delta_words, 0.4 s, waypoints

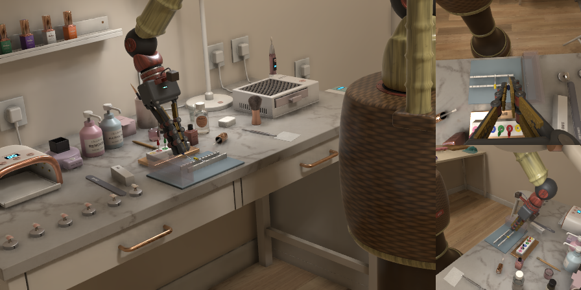R -139 611 1716, 30 90 -31, -73 0 -68, 6. Camera 676, -3 34 94, 100 7 0

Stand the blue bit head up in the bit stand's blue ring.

R left 4 up 31 away 28 tipaway 19 tipleft 18 open 1
